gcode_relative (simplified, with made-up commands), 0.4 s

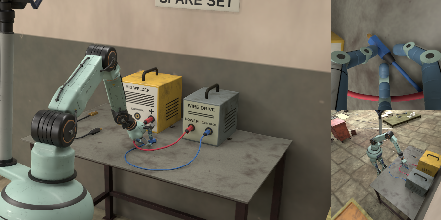R 636 119 18, 67 -10 -73, -72 12 -68, 30, tips 0 -23 146, 21 9 145, -21 9 146. Camera -904 -1107 840, 77 56 -32, 59 -80 2

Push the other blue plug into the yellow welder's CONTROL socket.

G91 G1 X-0.4 Y0.2 Z-4.2 A0.0 B0.0 C0.0 S18.1
M100 (thumb) 0.0 2.3 0.2
M100 (index) -4.5 -2.1 -0.1
M100 (middle) 4.7 -2.8 0.0
